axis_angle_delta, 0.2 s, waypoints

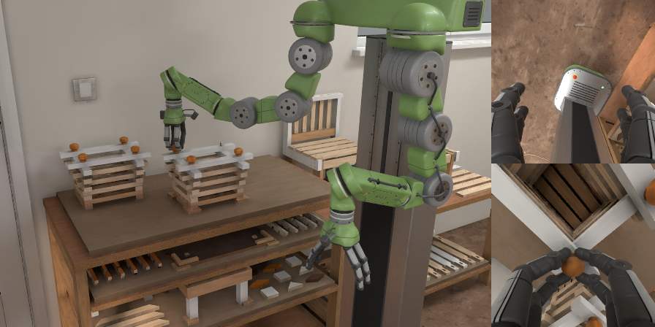R 366 -620 226, 0 0 -100, 66 75 0, 3, tips 19 -9 145, 18 10 145, -18 10 145, -18 -11 145. L 264 190 89, 0 0 -100, 35 -94 0, 126, tips 18 74 147, 18 -74 147, -18 -74 147, -18 74 147. Base. Camera 1039 1027 770, -48 -81 -33, -86 51 1

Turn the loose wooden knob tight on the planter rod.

right position: 0.0 0.0 0.1; rotation: 0.00 0.00 -1.00 27.0; gripper: 0.0; thumb: -0.1 0.8 -0.4; index: 0.0 -1.4 -0.7; middle: 0.0 -1.4 -0.7; ring: 0.0 1.5 -0.7
left position: 0.0 0.0 0.0; rotation: -0.67 -0.74 -0.11 0.1
base: 0.0 0.0 0.0
